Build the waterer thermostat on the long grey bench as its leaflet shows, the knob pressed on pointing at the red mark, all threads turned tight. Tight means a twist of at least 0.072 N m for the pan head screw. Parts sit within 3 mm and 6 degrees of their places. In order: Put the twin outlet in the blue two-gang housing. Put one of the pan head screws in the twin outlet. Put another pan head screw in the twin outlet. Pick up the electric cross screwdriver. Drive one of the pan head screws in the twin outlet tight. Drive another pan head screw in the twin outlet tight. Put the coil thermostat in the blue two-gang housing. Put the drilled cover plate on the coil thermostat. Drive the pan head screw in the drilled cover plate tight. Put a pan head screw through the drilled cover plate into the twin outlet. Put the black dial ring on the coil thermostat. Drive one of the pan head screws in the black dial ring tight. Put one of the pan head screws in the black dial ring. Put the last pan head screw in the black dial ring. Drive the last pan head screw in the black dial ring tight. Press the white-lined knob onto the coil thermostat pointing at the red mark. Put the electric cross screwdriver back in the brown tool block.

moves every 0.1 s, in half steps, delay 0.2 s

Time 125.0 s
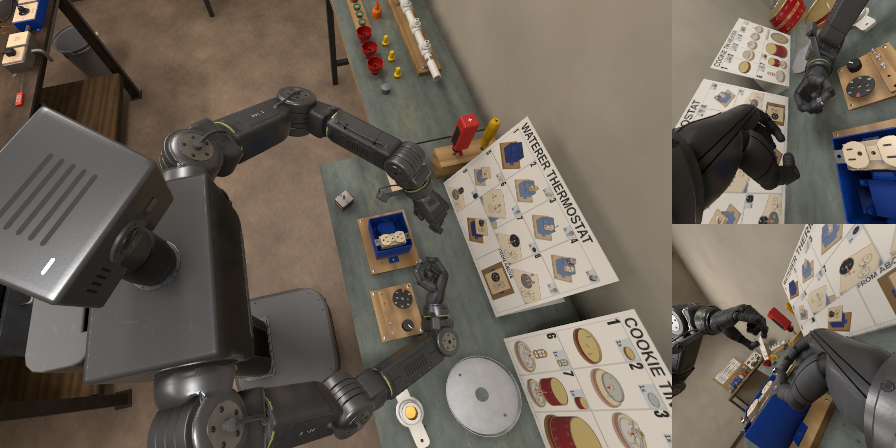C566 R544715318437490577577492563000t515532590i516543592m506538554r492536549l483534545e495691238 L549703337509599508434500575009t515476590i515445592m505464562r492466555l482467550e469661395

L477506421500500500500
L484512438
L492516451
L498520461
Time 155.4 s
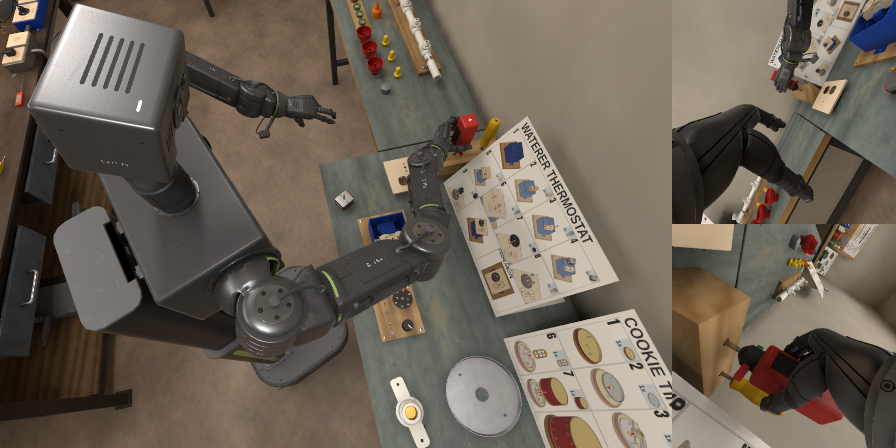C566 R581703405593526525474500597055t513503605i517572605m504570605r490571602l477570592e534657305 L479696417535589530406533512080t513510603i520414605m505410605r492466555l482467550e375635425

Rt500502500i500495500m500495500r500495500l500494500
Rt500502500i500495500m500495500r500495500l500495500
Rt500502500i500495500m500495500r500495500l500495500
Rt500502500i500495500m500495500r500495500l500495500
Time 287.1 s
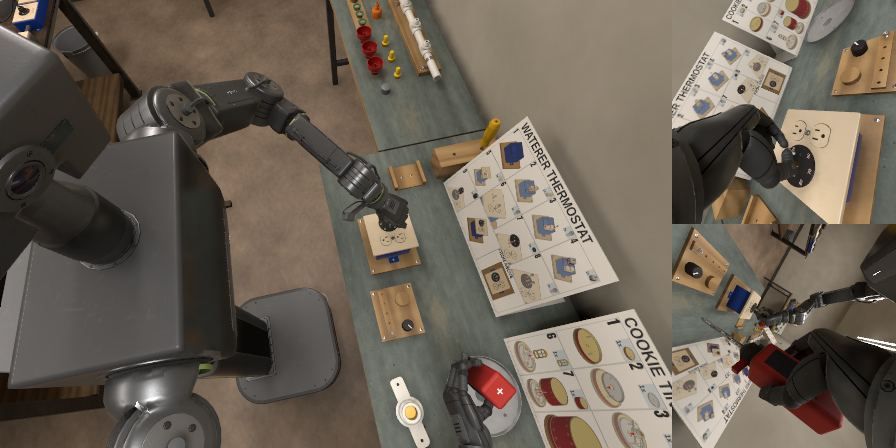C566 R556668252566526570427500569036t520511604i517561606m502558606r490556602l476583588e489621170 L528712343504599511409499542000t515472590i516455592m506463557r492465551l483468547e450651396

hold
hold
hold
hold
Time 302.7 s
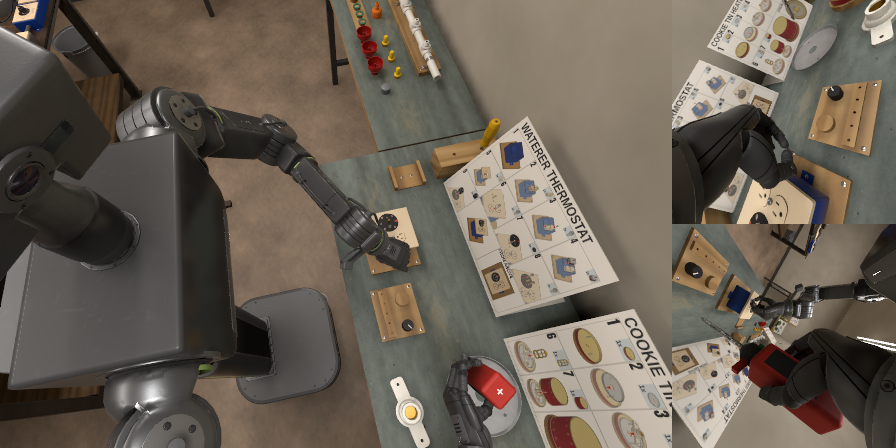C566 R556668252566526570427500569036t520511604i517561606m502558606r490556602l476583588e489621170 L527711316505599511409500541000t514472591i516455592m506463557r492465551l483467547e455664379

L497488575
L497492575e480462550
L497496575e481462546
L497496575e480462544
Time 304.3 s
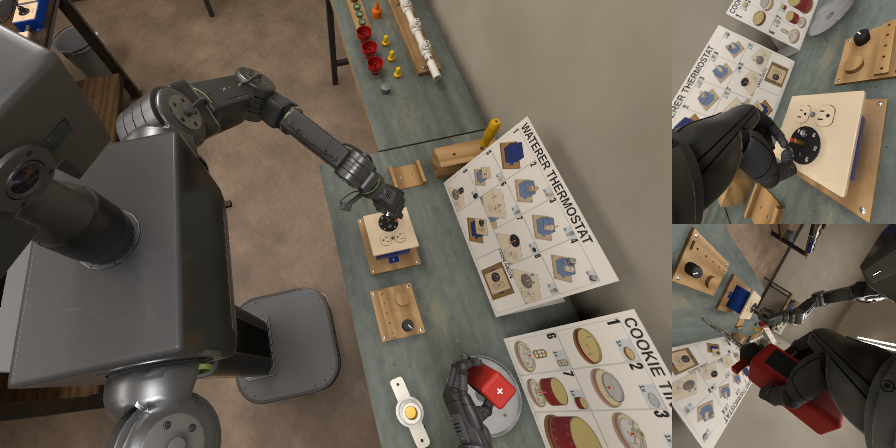C566 R556668252566526570427500569036t520511604i517561606m502558606r490556602l476583588e489621170 L527712350505599511409500541000t514471591i516455592m506463557r492465551l483467547e445649399

hold
hold
L498498499500500500500
hold
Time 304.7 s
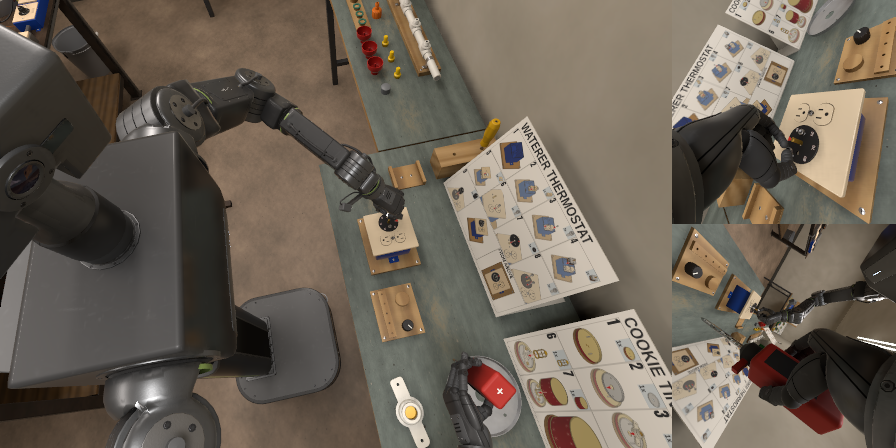C566 R556668252566526570427500569036t520511604i517561606m502558606r490556602l476583588e489621170 L527713350505599511409500541000t514471591i516455592m506463557r492465551l483467547e445650398

hold
hold
L496500501496500501500
L496500501489500501500
L497500503485500500500
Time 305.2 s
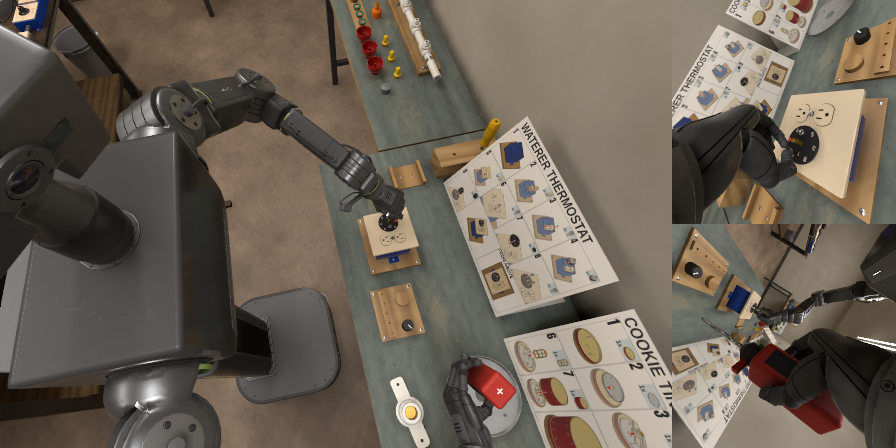C566 R556668252566526570427500569036t520511604i517561606m502558606r490556602l476583588e489621170 L527713350505599511409500541000t514471591i516455592m506463557r492465551l483467547e445650398

L497500503485500501500
L497500501485500501500
L498498499485500501500
L498500499485500501500
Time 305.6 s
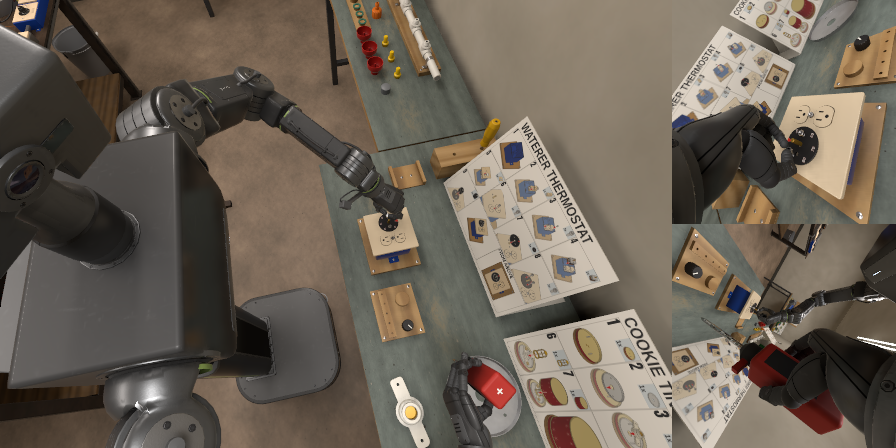C566 R556668252566526570427500569036t520511604i517561606m502558606r490556602l476583588e489621170 L527713350505600505409502541000t514471591i516455592m506463557r492465551l483467547e444649399

L497498501484500499500
L497500501485500500500
hold
L497498501494500500500
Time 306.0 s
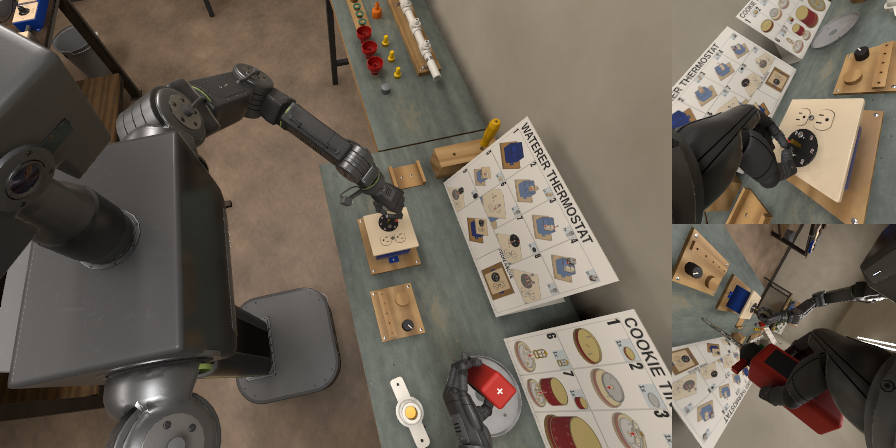C566 R556668252566526570427500569036t520511604i517561606m502558606r490556602l476583588e489621170 L527713350504600498409504541000t514471591i516455592m506463557r492465551l483467547e444648400

hold
L497498501
hold
hold
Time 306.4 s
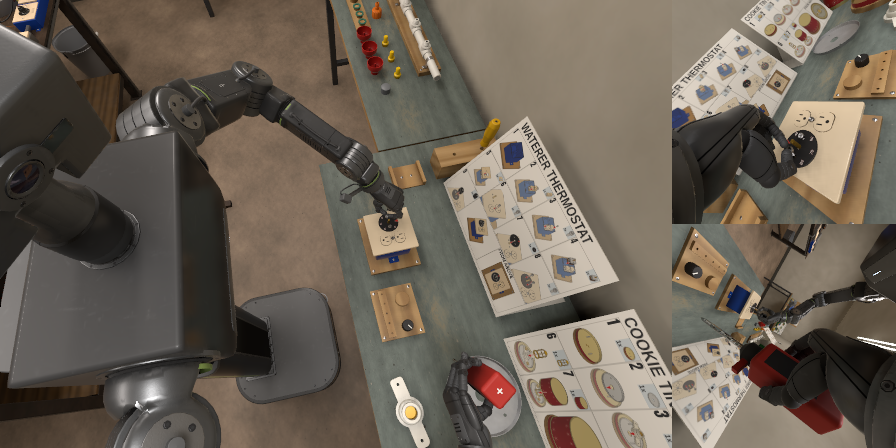C566 R556668252566526570427500569036t520511604i517561606m502558606r490556602l476583588e489621170 L527713350504600492409507541000t514471591i516455592m506463557r492465551l483467547e444647401

L497502501
L497506501
L498508499
L498508499
hold
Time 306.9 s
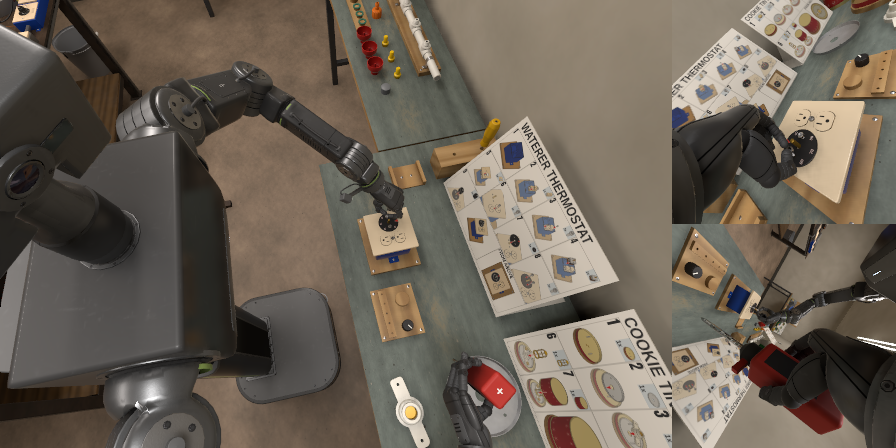C566 R556668252566526570427500569036t520511604i517561606m502558606r490556602l476583588e489621170 L527714350504600492409507541000t514471591i516455592m506463557r492465551l483467547e444647401

hold
hold
hold
hold
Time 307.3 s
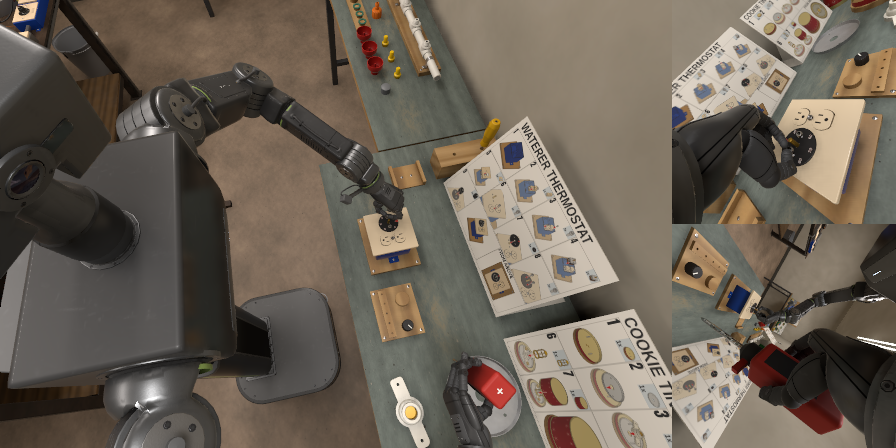C566 R556668252566526570427500569036t520511604i517561606m502558606r490556602l476583588e489621170 L527715350504600492409507541000t514471591i516455592m506463557r492465551l483467547e444648400

L497502501
L497504501
hold
hold
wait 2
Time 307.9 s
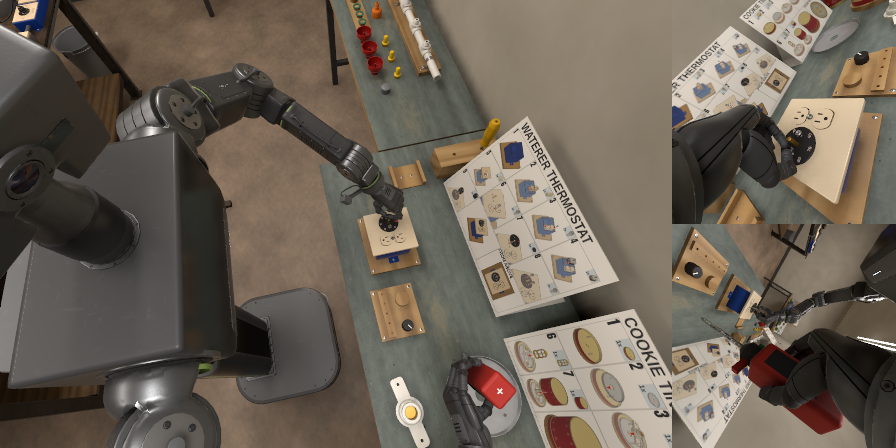C566 R556668252566526570427500569036t520511604i517561606m502558606r490556602l476583588e489621170 L527715350504600492409507541000t514471591i516455592m506463557r492465551l483467547e444648400

hold
L496502501
hold
L497502501
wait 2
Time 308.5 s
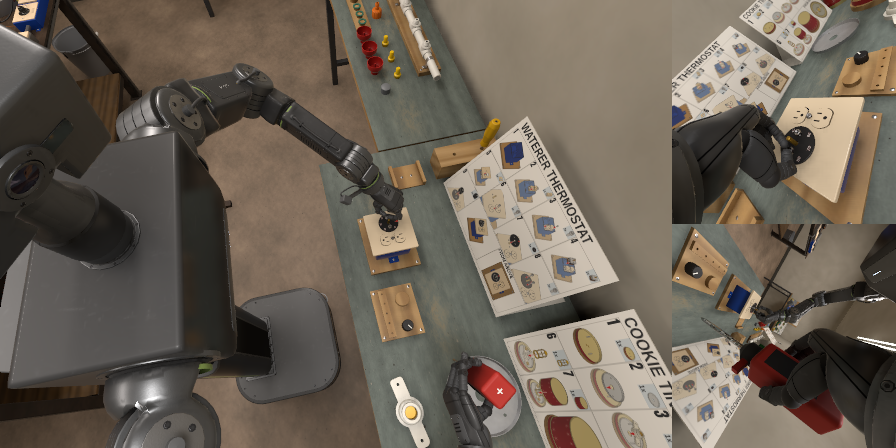C566 R556668252566526570427500569036t520511604i517561606m502558606r490556602l476583588e489621170 L527716350504600492409507541000t514471591i516455592m506463557r492465551l483467547e444648400

hold
Lt500498499i500502499l500501500
Lt500499500i500501500l500501500
Lt500501500i500499500l500499500
Lt500502500i500498500l500499500
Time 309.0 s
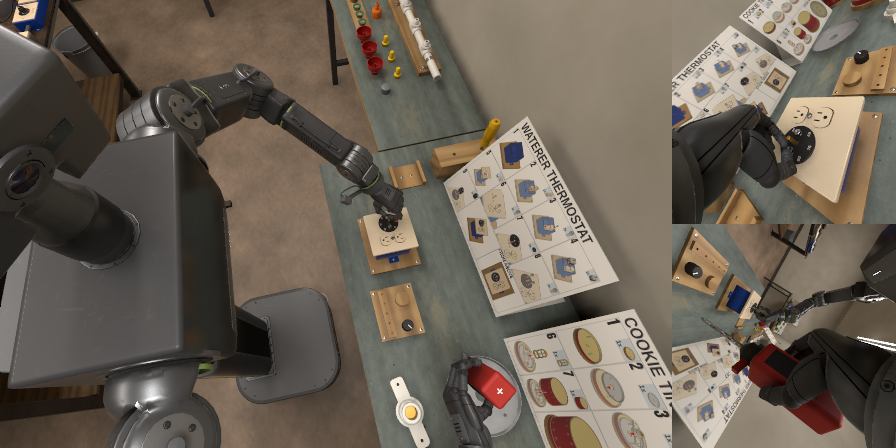C566 R556668252566526570427500569036t520511604i517561606m502558606r490556602l476583588e489621170 L527716350504600492409507541000t514471591i516455592m506463557r492465551l483468547e444648400

Lt500503500i500497500
Lt500506500i499491499m500500502r500500502l500500501
Lt500506500i499491499m500500503
Lt500503500m500500504r500500503l500500501
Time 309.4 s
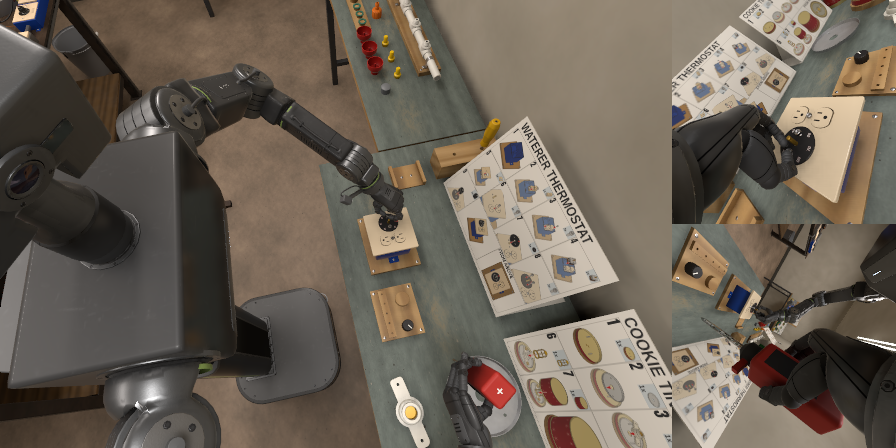C566 R556668252566526570427500569036t520511604i517561606m502558606r490556602l476583588e489621170 L527716350504600492409507541002t514473591i516453593m506463558r492465551l482467547e444648400

Ll500500501
Ll500500501
Lr500500501l500500501
L496496499l500500501
L496492499m500500501r500501501
L497482501
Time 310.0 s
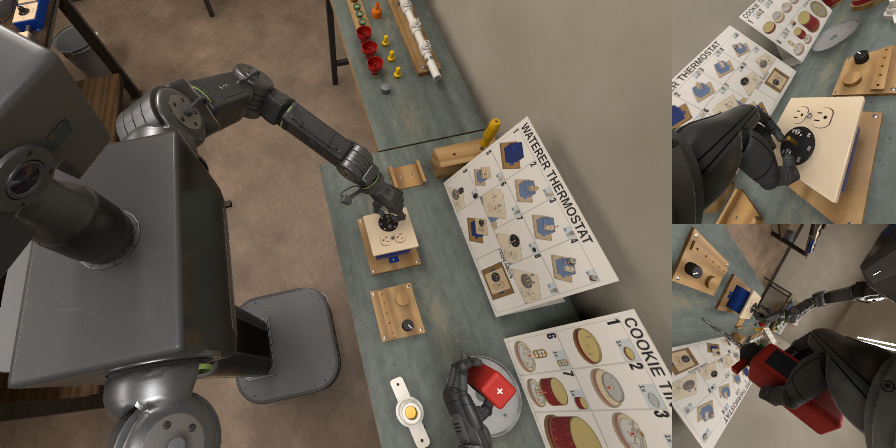C566 R556668252566526570427500569036t520511604i517561606m502558606r490556602l476583588e489621170 L527716350504600492409507541010t514477591i515445592m506463562r492465554l482467549e444648400

L497474501
L497462501498500499500r500500501
L498456499
L498458499
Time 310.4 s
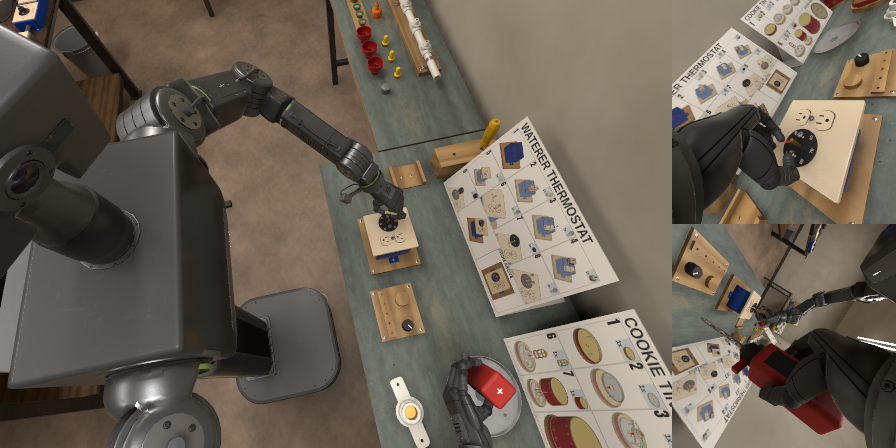C566 R556668252566526570427500569036t520511604i517561606m502558606r490556602l476583588e489621170 L527713350504600492409507541010t514477591i515445592m506464563r492466555l482467550e444647401

L497468501
L496480501
hold
hold
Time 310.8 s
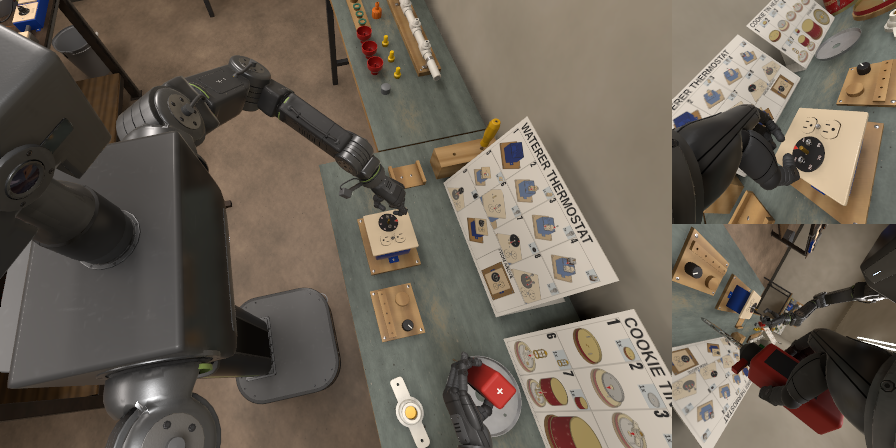C566 R556668252566526570427500569036t520511604i517561606m502558606r490556602l476583588e489621170 L527707350504600491409507541010t514477591i515445592m506464563r492466556l482467550e443645402

hold
hold
L491492510504500493500
L481486521509500486500
L465476537516500476500
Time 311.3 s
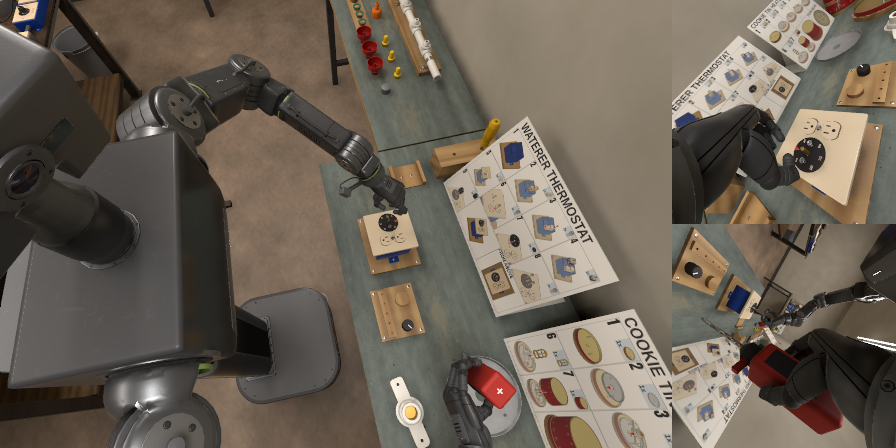C566 R556668252566526570427500569036t520511604i517561606m502558606r490556602l476583588e489621170 L527706350504600491409507541010t514477591i515445592m506464563r492466556l482467550e443644403

L455468549521500467500
L446464556525502462500
L444462558526502458500
L447464554524502459500
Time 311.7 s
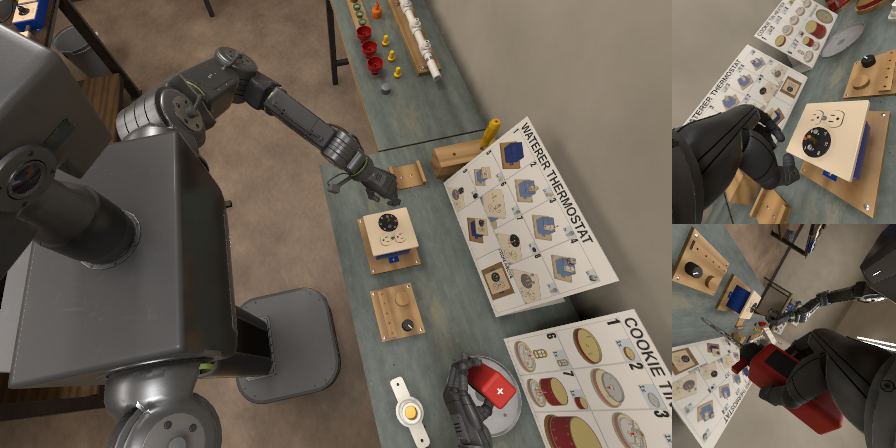C566 R556668252566526570427500569036t520511604i517561606m502558606r490556602l476583588e489621170 L522703356517599499410516541010t514477591i515445592m506464563r492466556l482467550e436641405

L453468548522502465500
L463474536517502474500
L473482525512502481500
L482490515
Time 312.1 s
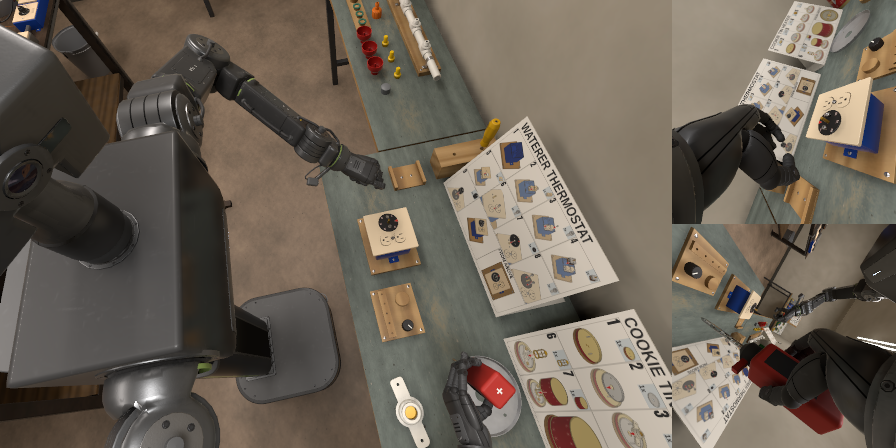C566 R556668252566526570427500569036t520511604i517561606m502558606r490556602l476583588e489621170 L515697365537592511416529545010t514477591i515445592m506464563r492466556l482467550e422635408

L491496508
hold
hold
hold
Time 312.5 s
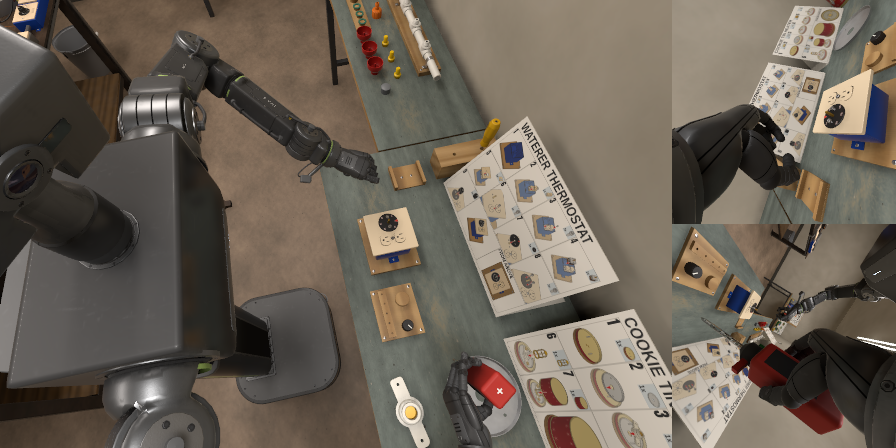C566 R556668252566526570427500569036t520511604i517561606m502558606r490556602l476583588e489621171 L513695367543589514418532547010t514477591i515445592m506464563r492466556l482467550e417633408

Lt500500501i500499502
Lt501505507i499492509m499499510
Lt500517513i501479513m498488529
Lt500526512i502474510m499469539
Lt499527506i505476504m500451532
Lt498518501i505486500m501458516
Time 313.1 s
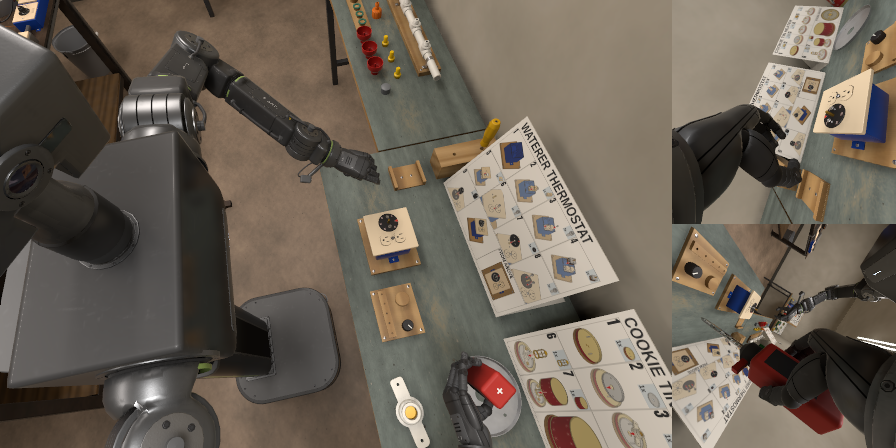C566 R556668252566526570427500569036t520511604i517561606m502558606r490556602l476583588e489621171 L513695367543589515418532547029t515487600i514430603m504460582r492466556l482467550e417633408

Lt499509499m501474503
Lt499504499m501490499
hold
R494498504
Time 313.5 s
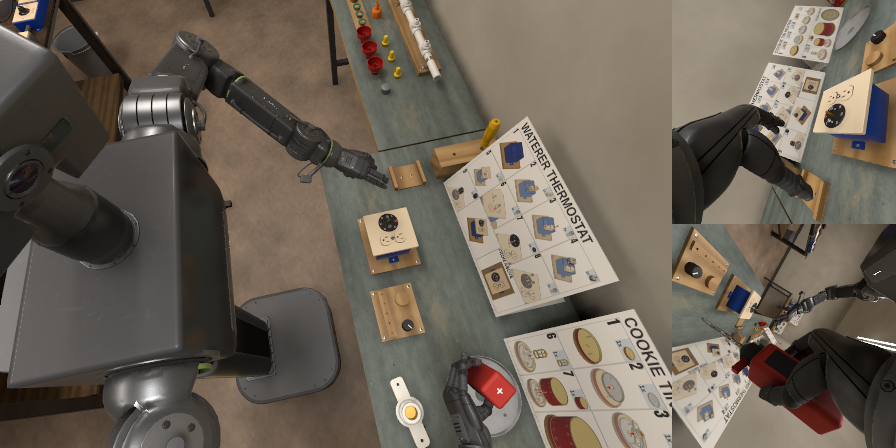C566 R556668252566526570427500569036t520511604i517561606m502558606r490556602l476583588e489621171 L513695367543589515418532547080t513509604i520411604m505413606r492466556l482467550e417633408

R491498514498502499500
R485500533
R478500556496504499500
R472502579494506500500
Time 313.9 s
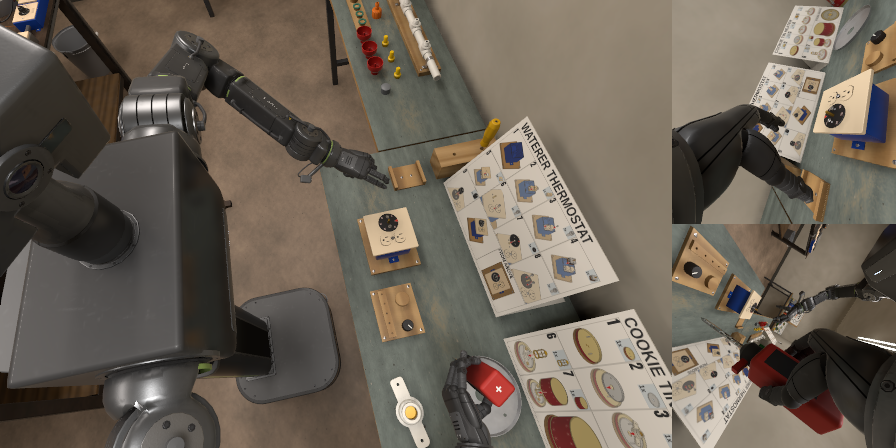C566 R556668253567526570428500569036t520511604i517561606m502558606r490556602l476583588e489621171 L513695367543589515418532547080t513511603i520411604m505411605r492466556l482467550e417633408

R466502600492508499500
R461502614492510499500
R458502619492510499500
R455502620494510500500
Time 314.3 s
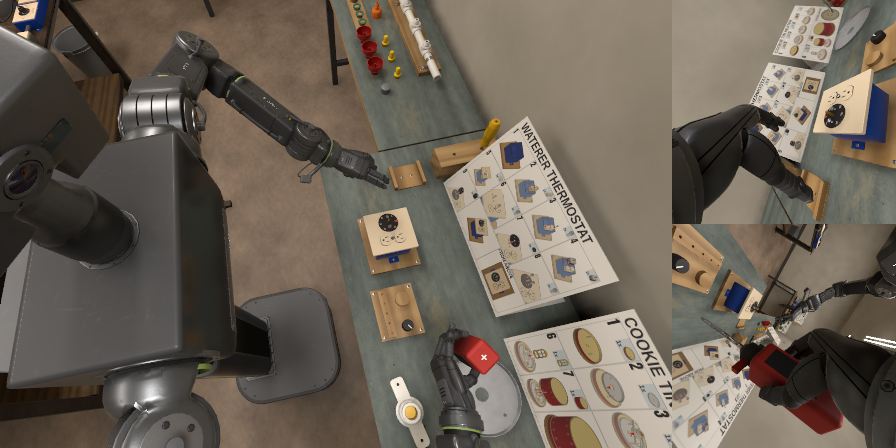C566 R552669266569528567430503571036t520511604i517561606m502558606r490556602l476583588e491623172 L513695367543589515418532547080t513511603i520411604m505411605r492466556l482467550e417633408

R455500620494508500500
R455500620492508499500
R457500621492508499500
R457502621492510499500
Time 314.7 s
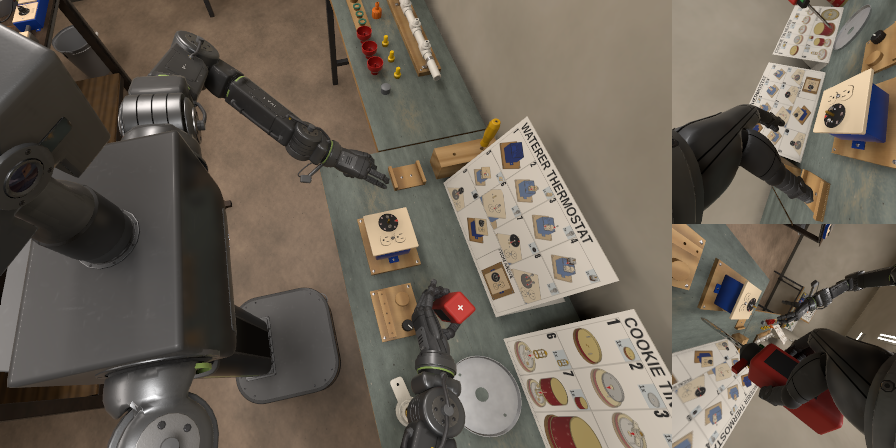C566 R546670285573531562434505575036t520511604i517561606m502558606r490556602l476583588e498626178 L513695368543589515418532547080t513511603i520411604m505411605r492466556l482467550e417633408

R457504621492510499500
R455504620492510499500
R455504620492508499500e563512617
R455504620492508499500e555516625
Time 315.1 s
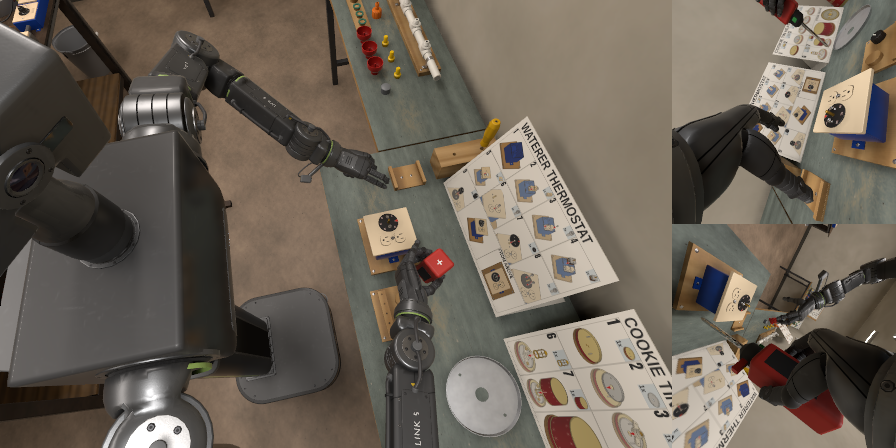C566 R540671304576533556438509578036t520511604i517561606m502558606r490556602l476583588e510627191 L513695368543589515418532547080t513511603i520411604m505411605r492466556l482467550e417633408

R455504620492508499500e546518632
R457502621492510499500e538514638
R457502621492510499500e528512641
R460504613492510499500e517512636
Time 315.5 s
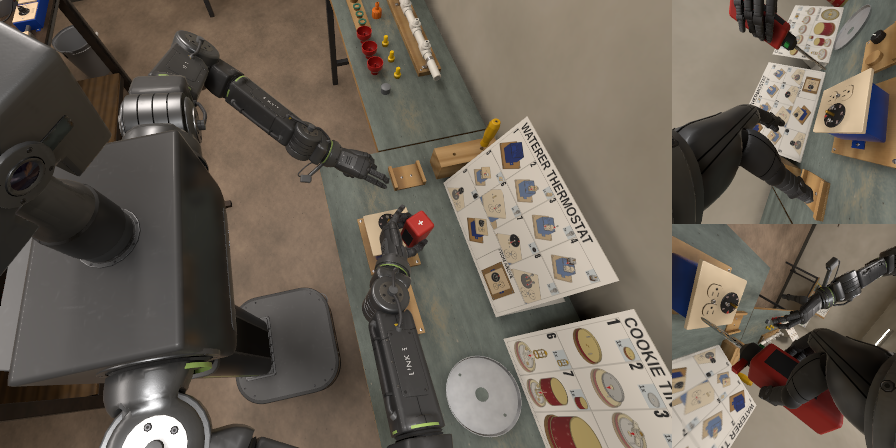C566 R534672324579535551442512581036t520511604i517561606m502558606r490556602l476583588e520629210 L513695368543589515418532547080t513511603i520411604m505411605r492466556l482467550e417633408

R463510597492508499500e506514619
R471514571e499514588
R481518540e494516553
R491518516e494514525
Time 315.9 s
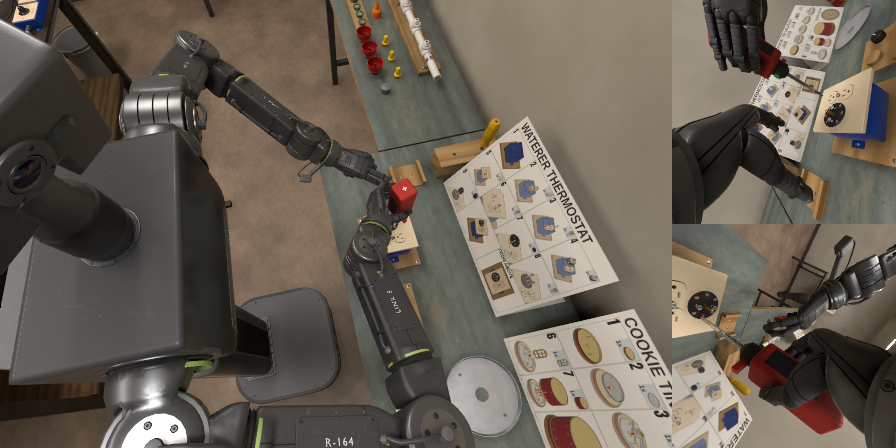C566 R529673341581537545447516583036t520511604i517561606m502558606r490556602l476583588e523631231 L513695368543589515418532547080t513511603i520411604m505411605r492466556l482467550e417633408

R495514503e494512511
R496510499e496508505
Re499502504
hold
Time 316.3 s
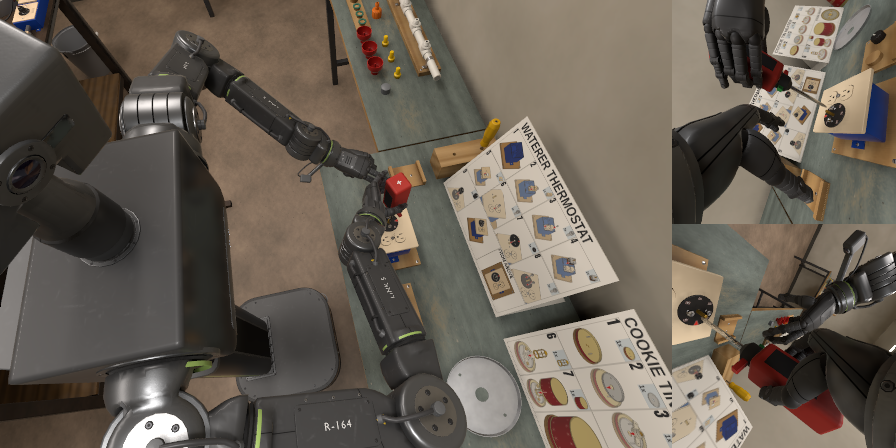C566 R528676345582538544447517583036t520511604i517561606m502558606r490556602l476583588e522634238 L513695368543589515418532547080t513511603i520411604m505411605r492466556l482467550e417633408

hold
hold
hold
hold
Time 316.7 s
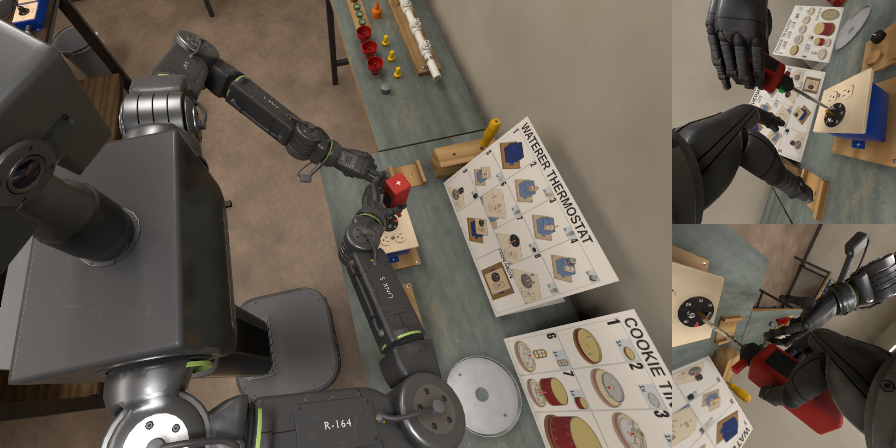C566 R527677345581538544447517583036t520511604i517561606m502558606r490556602l476583588e522634238 L513695368543589515418532547080t513511603i520411604m505411605r492466556l482467550e417633408

hold
R499496496
R500496494
hold
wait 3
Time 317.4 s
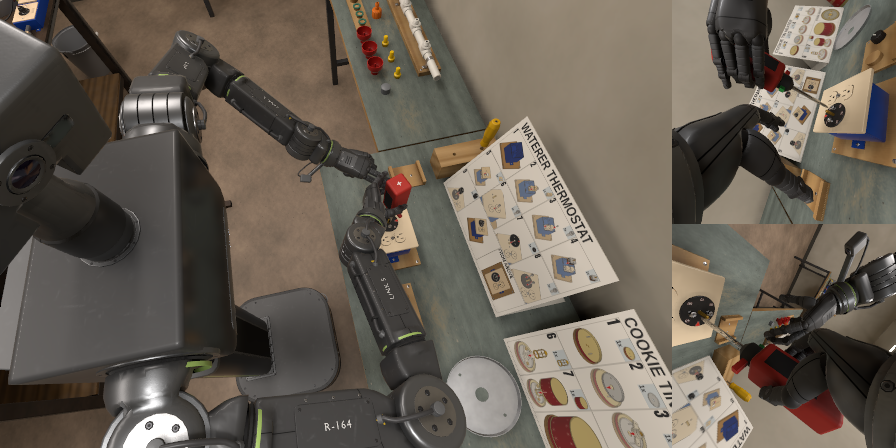C566 R528677345581538544447517583036t520511604i517561606m502558606r490556602l476583588e522634237 L513695368543589515418532547080t513511603i520411604m505411605r492466556l482467550e417633408

R497498497498500499500
R497500495496500499500
R496500494496500501500
R497500495496500501500
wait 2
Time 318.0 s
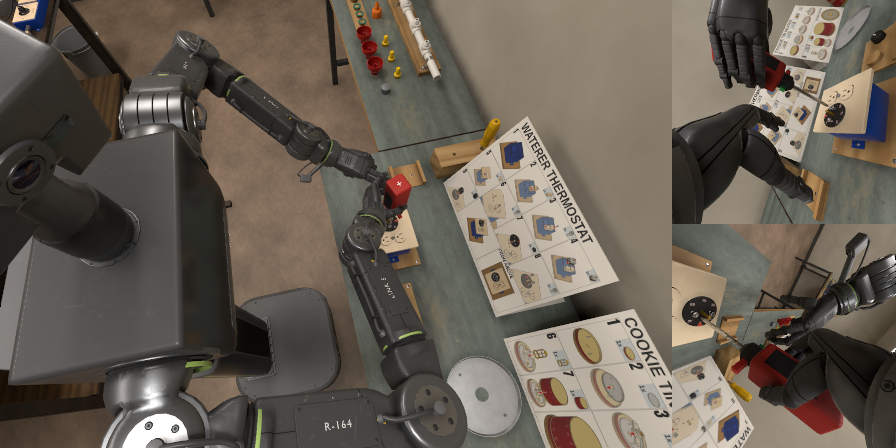C566 R528677345582538544447518583036t520511604i517561606m502558606r490556602l476583588e522633238 L513695368543589515418532547080t513511603i520411604m505411605r492466556l482467550e417633408

hold
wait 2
R497500497498500499500
R498504499
R498508499
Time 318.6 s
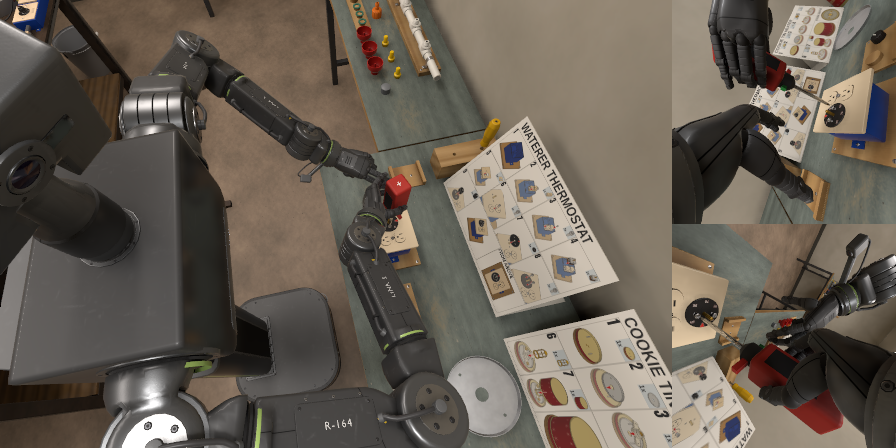C566 R528677344581539543447519583036t520511604i517561606m502558606r490556602l476583588e523632238 L513695368543589515418532547080t513511603i520411604m505411605r492466556l482467550e417633408

R499508497
R499508497
R497508497
R497508497
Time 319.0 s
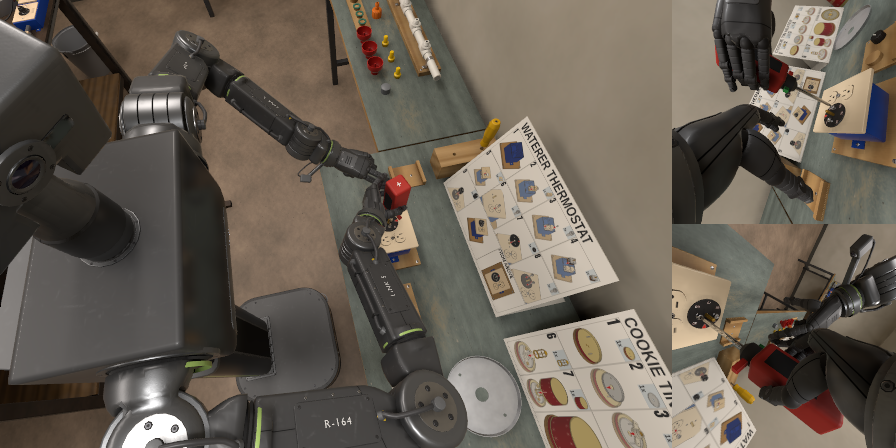C566 R528679345581539543447520583036t520511604i517561606m502558606r490556602l476583588e523633239 L513695368543589515418532547080t513511603i520411604m505411605r492466556l482467550e417633408

R497508497
R497510497
R499512497
R499514496
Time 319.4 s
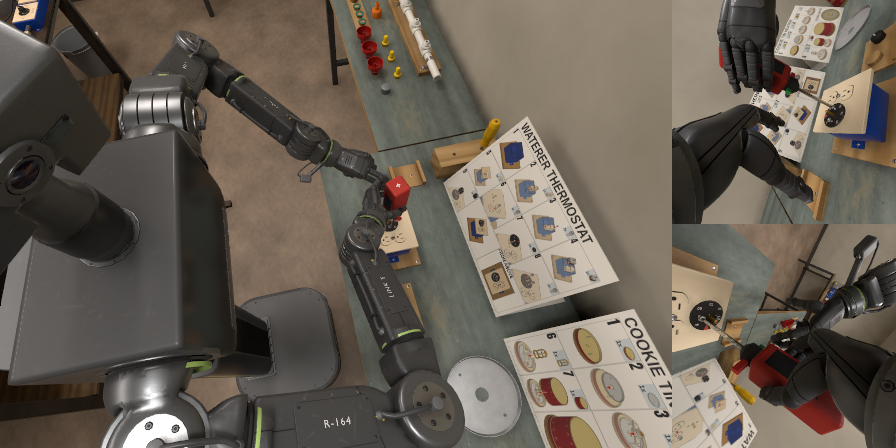C566 R528680345582539543447520583036t519511604i517561606m502558606r490556602l476583588e522634239 L513695368543589515418532547080t513511603i520411604m505411605r492466556l482467550e417633408

R499514496
R499514496497502501500
hold
hold
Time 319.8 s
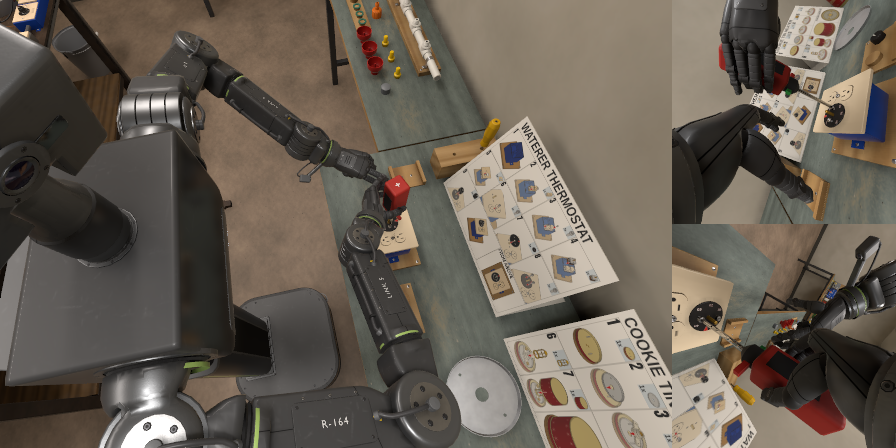C566 R527681345582538543447519583036t517511604i516561606m502558606r490556602l476583588e522635239 L513695368543589515418532547080t513511603i520411604m505411605r492466556l482467550e417633408

R502512494
hold
R502512494
hold
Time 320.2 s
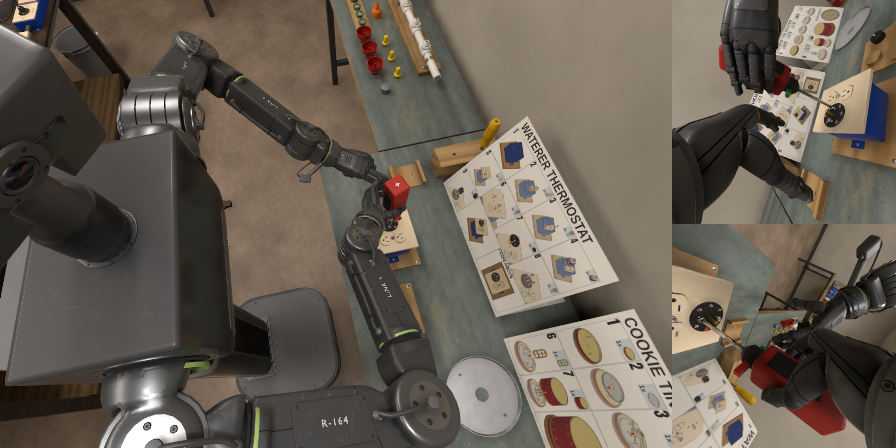C566 R527681345582539543448519583036t516511604i516561606m502558606r490556602l476583588e521635239 L513695368543589515418532547080t513511603i520411604m505411605r492466556l482467550e417633408

R500512494
hold
hold
R499512496
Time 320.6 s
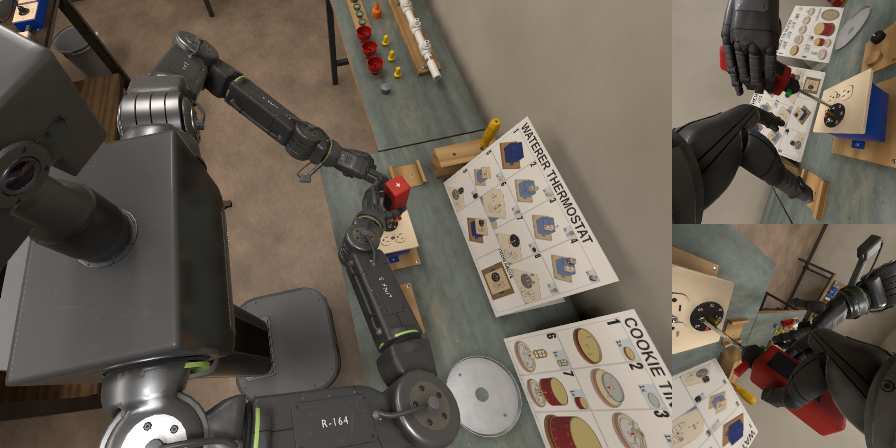C566 R527681345582539543448519583036t517511604i516561606m502558606r490556602l476583588e521635239 L513695368543589515418532547080t513511603i520411604m505411605r492466556l482467550e417633408

hold
hold
R500512494
hold
